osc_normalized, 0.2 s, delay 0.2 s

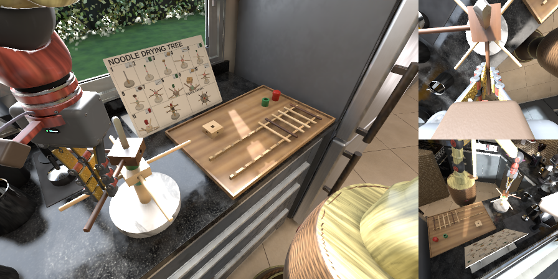R 409 426 225, 0 0 -100, -66 -75 0, 9. Camera 115 404 536, 61 -43 -67, -58 -81 -1

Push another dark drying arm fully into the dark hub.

[0.018, -0.019, 0.001, 0.000, 0.000, 0.000, 1.00]
